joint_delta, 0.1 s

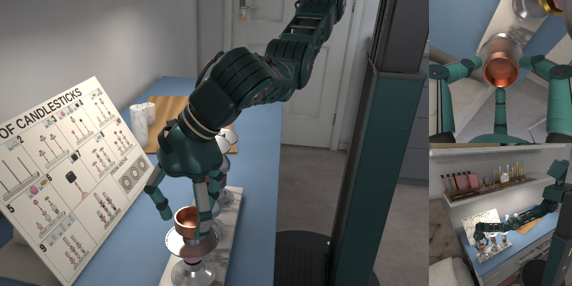R joints -79 69 37 -38 -93 -112, 260 590 917, 0 0 -100, -100 -9 0, 64, tips 0 -40 152, 35 20 152, -35 20 152. Torso joints 562. Base. Camera 112 1040 1285, 21 -87 -45, -97 -24 1

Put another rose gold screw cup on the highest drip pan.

R500495503500502501501t500500500i500500500m500500500 T522 B500500500
